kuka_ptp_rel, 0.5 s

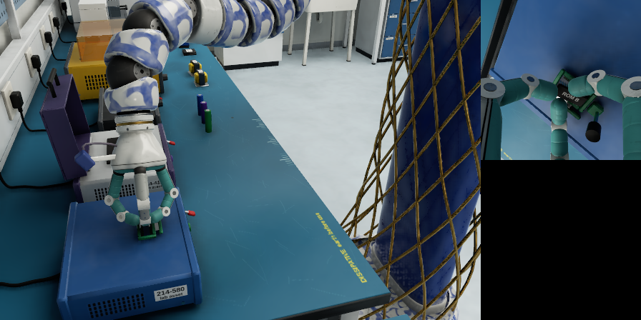R joints -12 17 -15 13 2 -30 124, 740 349 895, 3 44 -90, 1 -90 -44, 14, tips 0 -13 131, 16 8 133, -13 5 133. Torso joints 668. Camera 729 915 1328, -22 -84 -50, -97 26 -1

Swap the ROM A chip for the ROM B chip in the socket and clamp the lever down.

PTP_REL {A1 0.11, A2 0.05, A3 0.12, A4 -0.53, A5 0.27, A6 0.64, A7 -0.29}
GRIP(0.0)
SET_index({index_x 1.0, index_y -1.6, index_z 0.1})
SET_middle({middle_x -0.9, middle_y -1.9, middle_z 0.5})
